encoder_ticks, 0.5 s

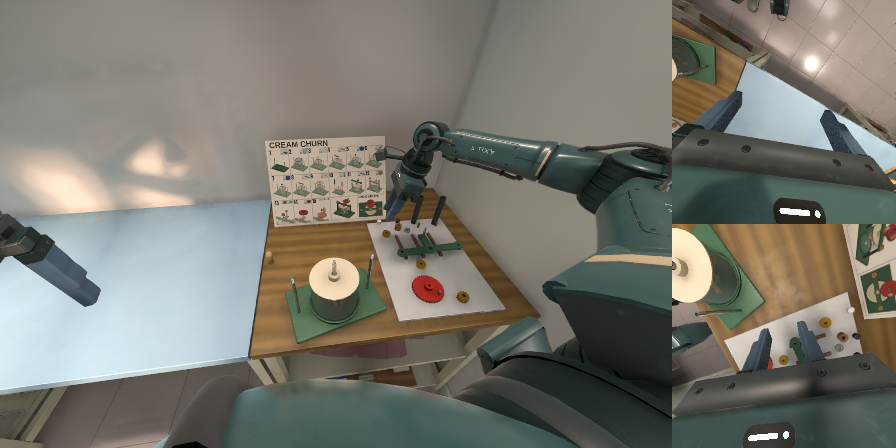R joints 90 69 -93 90 -77 76 -44, 487 -369 1038, 10 28 -96, 89 -45 -4, 37. L joints 113 57 -83 123 -65 104 -110, 338 214 1201, 0 0 -100, 0 100 0, 110. Torso joints 477. Base. Camera 106 -35 1414, 69 -31 -66, -42 -91 0
3069,2838,995,3068,1177,2916,1544,37,3332,2697,1098,3443,1308,3234,792,110,477,0,0,2048

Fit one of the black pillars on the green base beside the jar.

3120,2783,943,2785,1174,2938,1567,37,3344,2695,1092,3438,1315,3235,790,110,474,0,0,2048
